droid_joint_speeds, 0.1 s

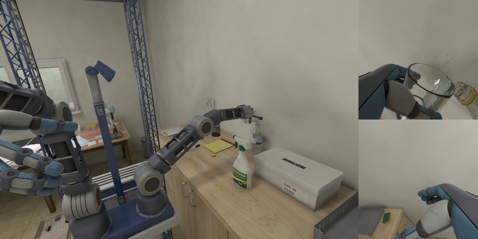R joints 8 -1 -3 74 50 74 26, 627 -40 1456, 1 89 -45, 96 -13 -23, 81, tips 13 -10 103, 18 89 104, 3 90 105, -11 90 102. L joints 92 54 0 42 -68 35 74, 69 934 1158, -35 46 -81, 47 -66 -58, 70, tips 12 2 105, 18 -82 106, 3 -79 106, -10 -79 103. Torso joints 524. Camera 882 20 1540, -87 39 -30, 43 90 -9

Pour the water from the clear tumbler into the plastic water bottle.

[0.00, 0.00, 0.00, 0.00, 0.00, 0.00, 0.00, 0.00, 0.000, 0.000, 0.000, 0.000, 0.000, 0.000, 0.000, 0.000, 0.000, 0.000, 0.000, 0.000, -0.01, 0.05, 0.02, -0.12, 0.02, 0.08, -0.15, 0.33, 0.000, 0.000, 0.000, 0.000, 0.000, 0.000, 0.000, 0.000, 0.000, 0.000, 0.000, 0.000, 0.000]
